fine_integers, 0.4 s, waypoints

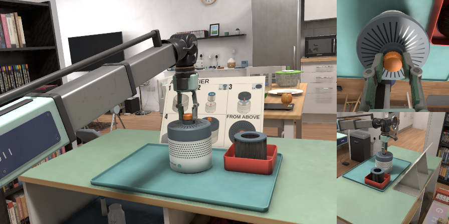R 844 -116 182, 0 0 -100, 10 -100 0, 32. Camera -44 -493 405, 87 44 -21, 43 -90 -8
84416,-11614,18205,31354,1524,51,3246

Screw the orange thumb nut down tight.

84429,-11699,18153,31352,1576,50,4563
